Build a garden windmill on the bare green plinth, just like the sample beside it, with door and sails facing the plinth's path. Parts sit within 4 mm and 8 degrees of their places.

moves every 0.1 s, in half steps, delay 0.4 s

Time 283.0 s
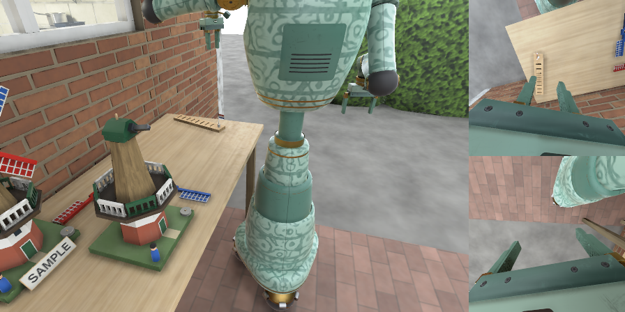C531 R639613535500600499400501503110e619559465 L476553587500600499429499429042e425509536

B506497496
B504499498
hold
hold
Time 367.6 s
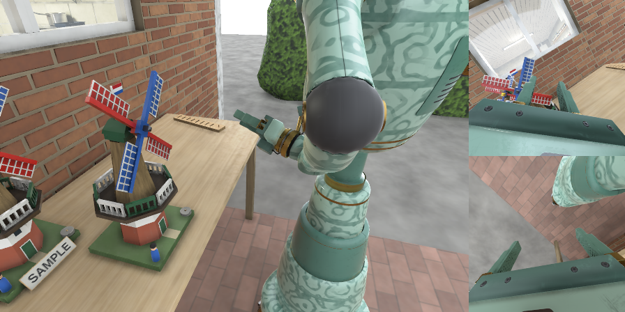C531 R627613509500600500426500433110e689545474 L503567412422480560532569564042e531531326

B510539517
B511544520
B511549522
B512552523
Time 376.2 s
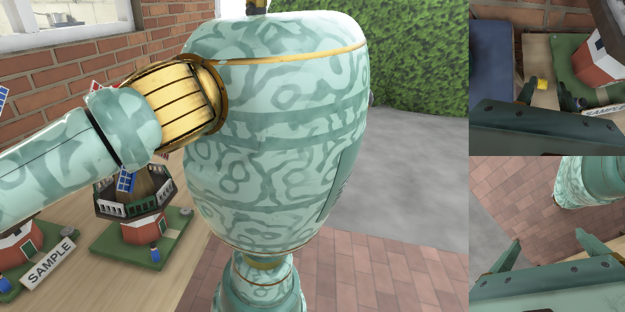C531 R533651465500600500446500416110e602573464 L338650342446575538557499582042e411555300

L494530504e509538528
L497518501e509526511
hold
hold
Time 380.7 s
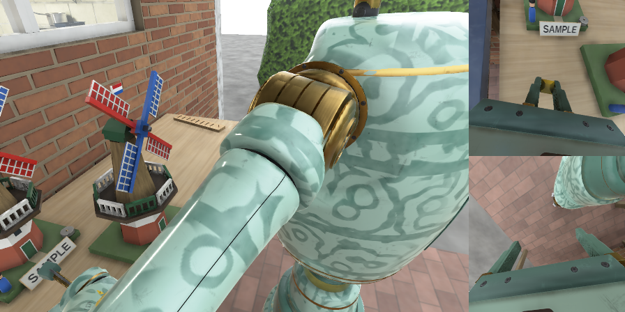C531 R580651448500600500444500417110e646573446 L413646336445573540559500581024e469562266

hold
hold
hold
L503498499
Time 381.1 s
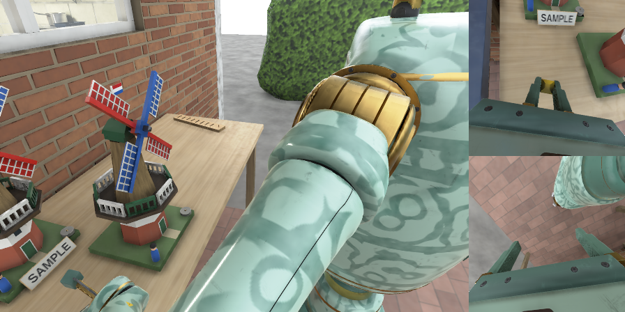C531 R590651444499600500444500417110e659573440 L423646333445573541559500581024e481562262

hold
hold
hold
hold
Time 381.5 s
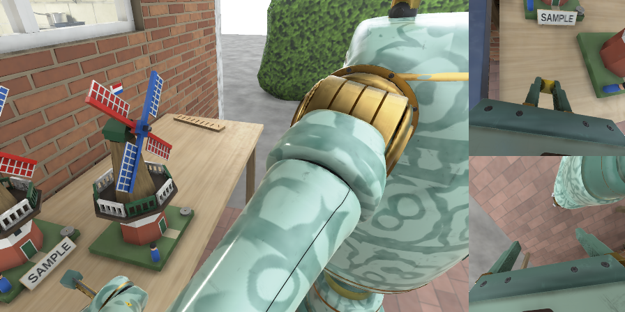C531 R590651444500600500444500417110e659573440 L423646333445573541559500581024e481562262

L502482501503494503500
L505464504506488506500
L515448513509480510500
L526438523512474515500
L538434532515470518500
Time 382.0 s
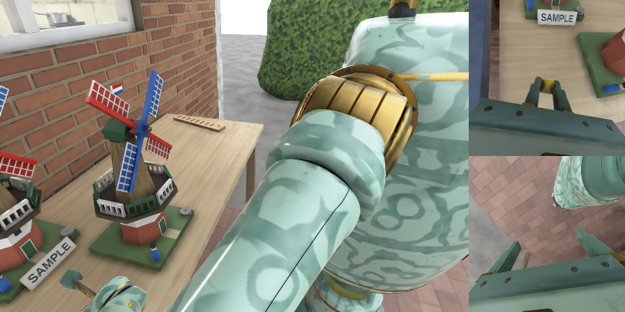C531 R590651444500600500444500417110e659573440 L423646333445573541559500581024e481561261

L544436538517470518500
L545442541517472518500
L549446544519472519500
L550448544519474519500
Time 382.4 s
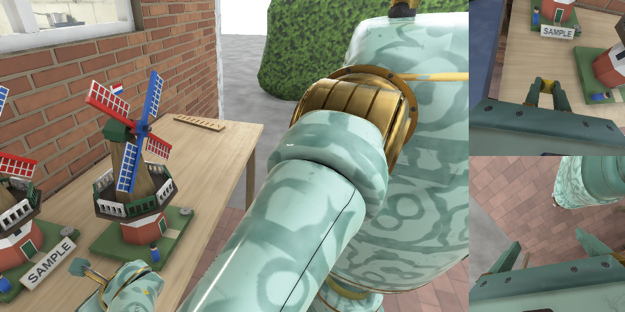C531 R590651444500600500444500417110e659573440 L426636336435566537548498588024e484561259

L548446546521474520500
L545444549521474520500
L542442552522476522500
L538442555522478522500
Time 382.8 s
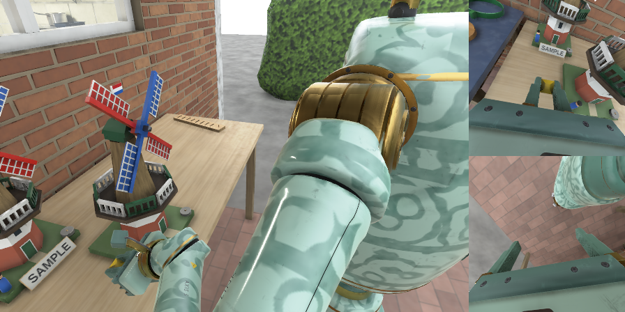C531 R590651444500600500444500417110e659573440 L436623344420552529529491595024e491572261

L533440558522478522500
L529438558522480522500
L524436561523482525500
L518438561523482525500
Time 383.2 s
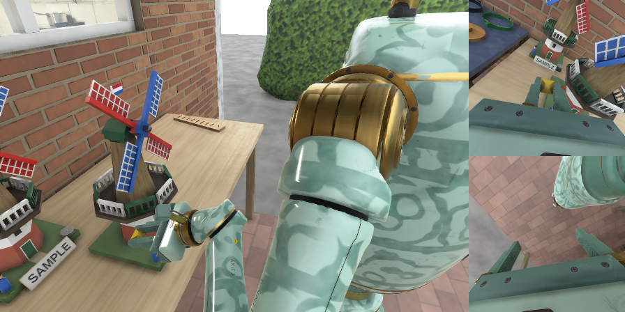C531 R590651444500600500444500417110e659573440 L446611354409536520513479597024e503591272

L515436562525484525500
L513436561523486525500
L509436562523486525500
L505436561523488527500e488500591
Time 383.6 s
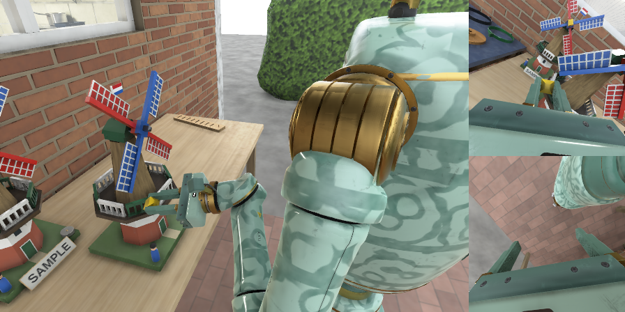C531 R590651444500600500444500417110e659573440 L452598366402518509502464593024e511604291

L505436561523490527500e483494587
L503438560523490527500e484488585
L500442557523492527500
L493456546518494521500
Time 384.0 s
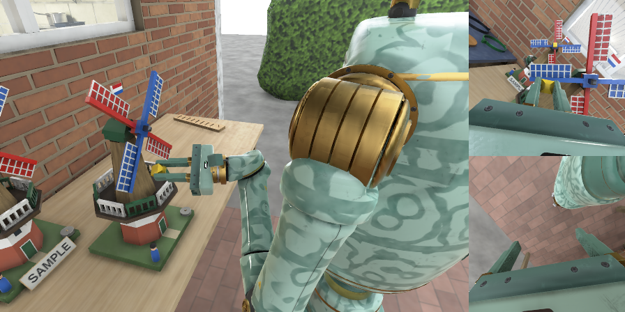C531 R590651444500600500444500417110e659573440 L454584380400498498499448585024e514608313

L488476530510496514500
L491490514
L497496503501502503500
hold
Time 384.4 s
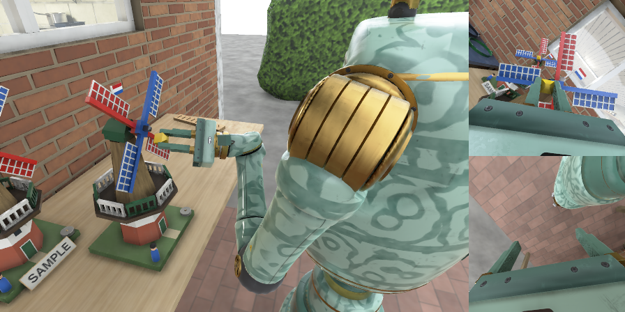C531 R590651444500600500444500417110e659573440 L455570393403479488505434575024e510606332

hold
hold
hold
hold
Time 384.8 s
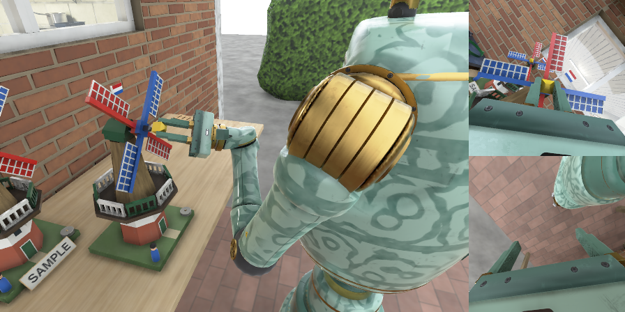C531 R590651444500600500444500417110e659573440 L453567397405473485508431572024e509604337

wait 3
L498500499502498501500
L498500499503498503500
L496498499503500505500
L496498499502500507500
L496500499
L496500499501500504500
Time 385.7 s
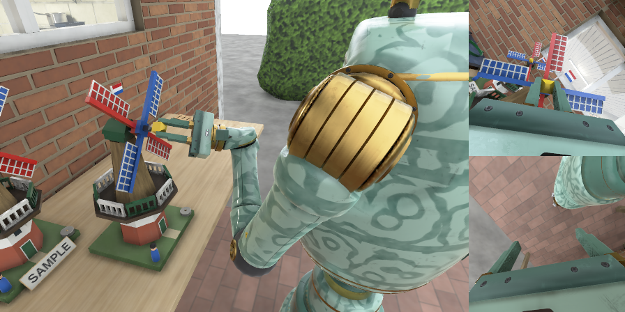C531 R590651444500600500444500417110e659573440 L453567397405473485508430571024e509604337

L496500501
L493500502
L491500503
L489500502
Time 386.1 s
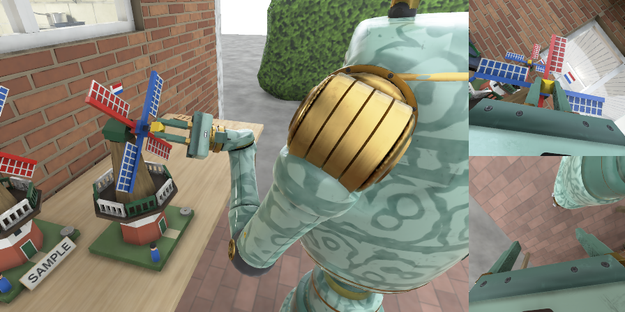C531 R590651444500600500444500417110e659573440 L452567397406470484511430570024e508604337

L489502502
L491502503
L491500501
L493500502
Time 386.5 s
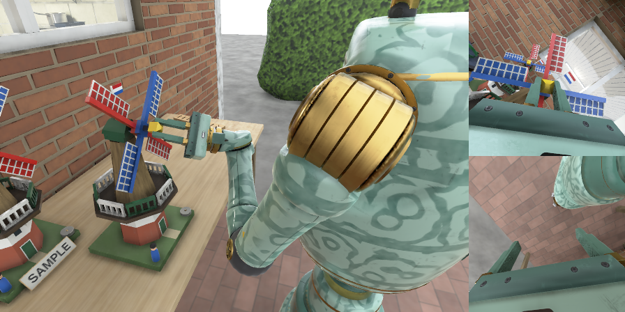C531 R590651444500600500444500417110e659573440 L450567397406468484512430570024e507604337

hold
hold
hold
hold
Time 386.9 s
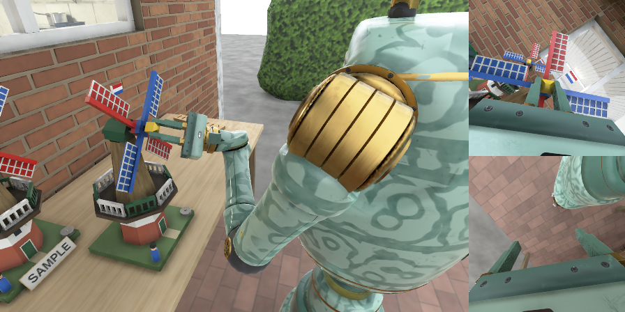C531 R590651444500600500444500417110e659573440 L448568398406469484512430570024e506603337

hold
hold
hold
L496498501
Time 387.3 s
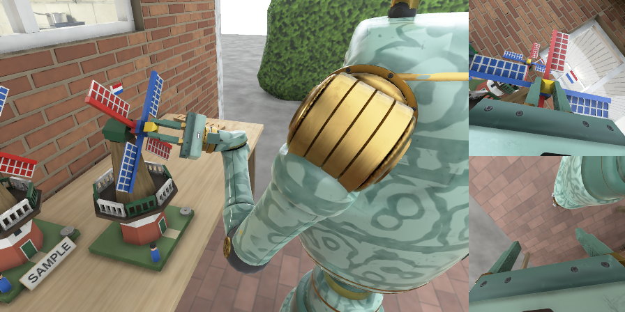C531 R590651444500600500444500417110e659573440 L448568398406469485512430570024e506603337

L491500501
L491500501
L491500501
L491500503
L491502501
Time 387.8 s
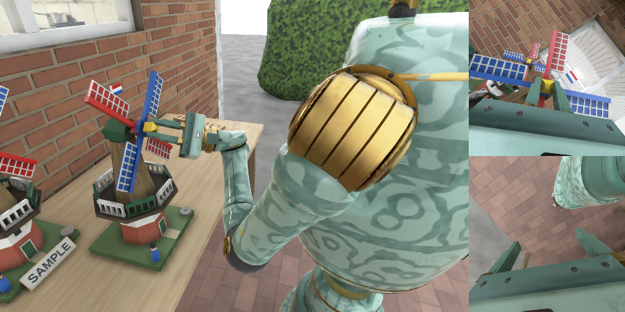C531 R590651444500600500444500417110e659573440 L447568398406468484512430570024e505603338

L500500500
hold
hold
hold
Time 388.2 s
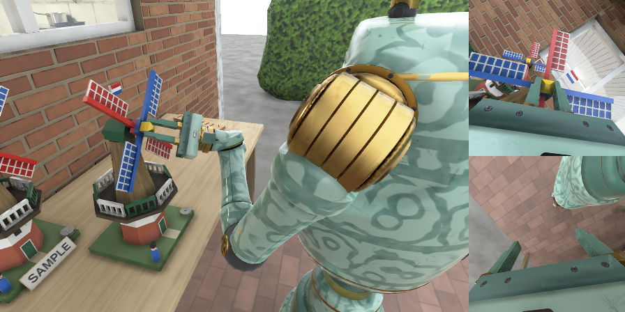C531 R590651444500600500444500417110e659573440 L445568399406468484512430570024e504602338

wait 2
L501498503501496498500
L502498507498492493500
L501496511498490493500
L501496509498490493500
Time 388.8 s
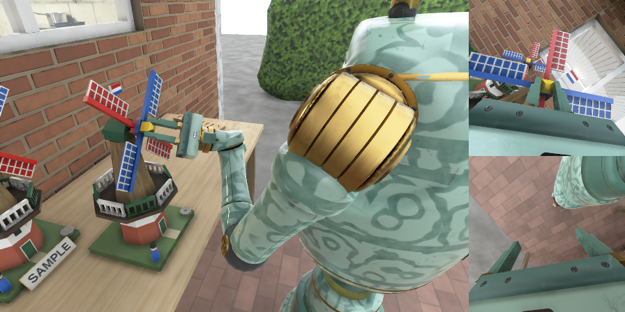C531 R590651444500600500444500417110e659573440 L445568399406468484512430570024e504602338

L501496503499496496500
L499498497501504498500
L497500495500508500500
L499500496499508502500
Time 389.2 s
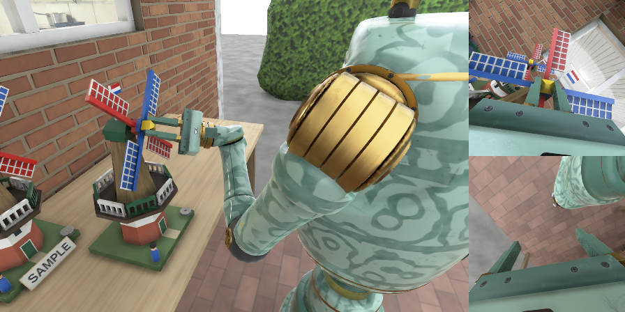C531 R590651444500600500444500417110e659573440 L446567400406472479505430571024e506602342

L499500496499506502500
L497500495500506500500
L497500495500506500500
L497500495500504500500
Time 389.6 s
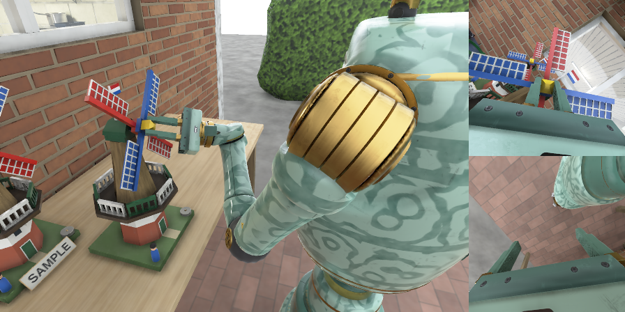C531 R590651444500600500444500417110e659573440 L446567400405474481505430572024e506602342

hold
hold
hold
L500500500500502500500
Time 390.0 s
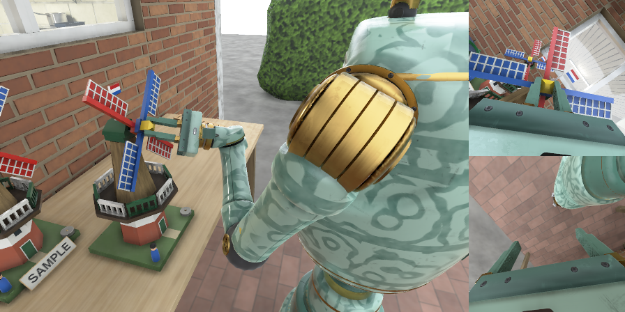C531 R590651444500600500444500417110e659573440 L445567399405473486509431571024e505602339

hold
hold
L499500497
hold
hold
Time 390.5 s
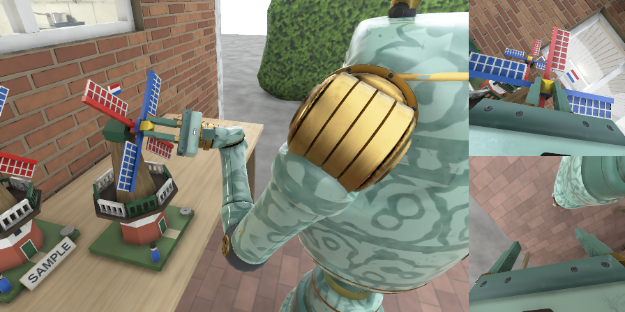C531 R590651444500600500444500417110e659573440 L445567399405473487510431571024e505603338

hold
L500500500500500500517
hold
hold
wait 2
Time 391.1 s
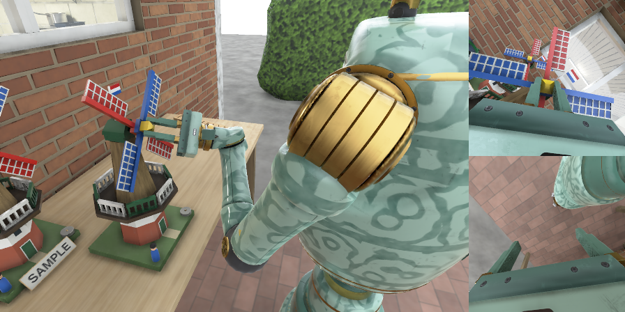C531 R590651444500600500444500417110e659573440 L445567399405473487510431571025e505603338

hold
L515498494
L528494491
L537494485
L539498479
L537516460
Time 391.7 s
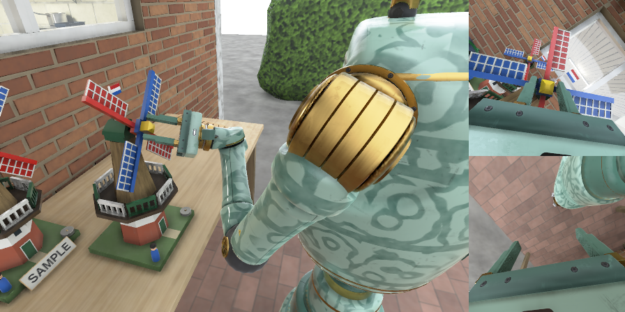C531 R590651444500600500444500417110e659573440 L445567399405473487510431571041e505603338

L535532440
L531542426
L528544423e524512417
L521538437e517506432
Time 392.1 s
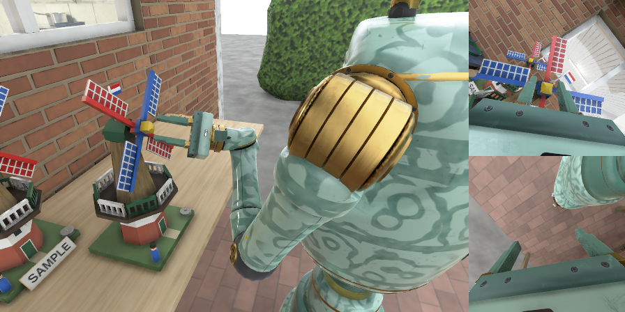C531 R590651444500600500444500417110e659573440 L454567395405473487510431571041e509605335

L513526460
L507514479
hold
hold
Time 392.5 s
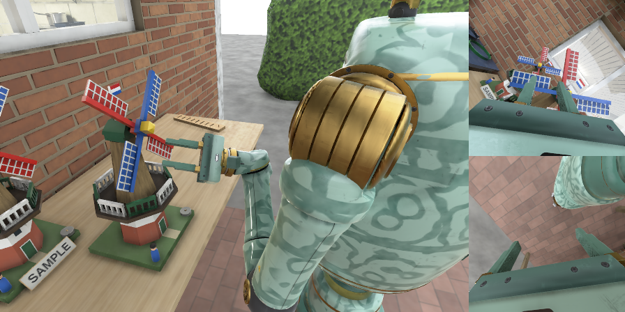C531 R590651444500600500444500417110e659573440 L460576379404473488510431571041e514608319

hold
hold
hold
hold
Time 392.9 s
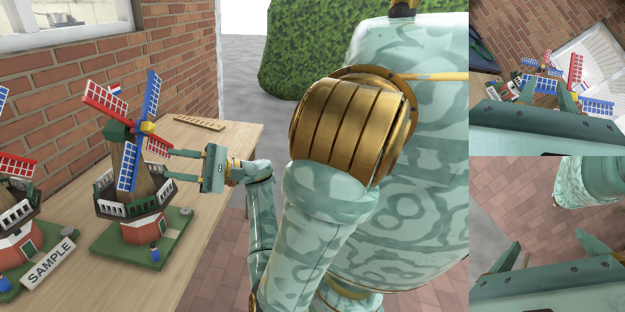C531 R590651444500600500444500417110e659573440 L462579376405473487510431571041e516609313

hold
hold
hold
hold
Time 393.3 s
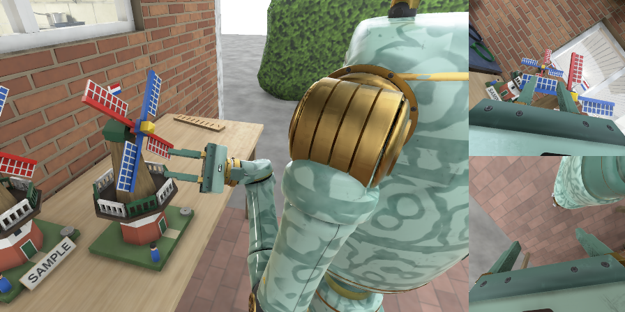C531 R590651444500600500444500417110e659573440 L461579376405473487510431571041e516609313

hold
hold
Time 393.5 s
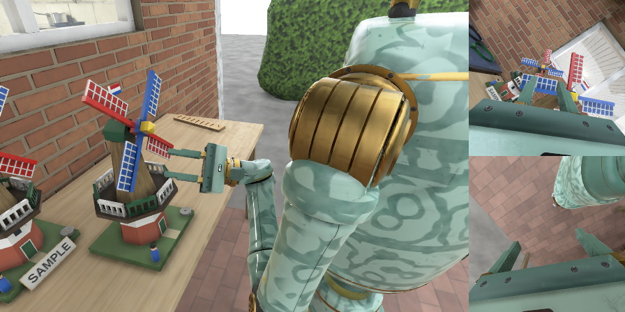C531 R590651444500600500444500417110e659573440 L461579376405473487510431571041e516609313

hold
hold
hold
hold
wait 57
done
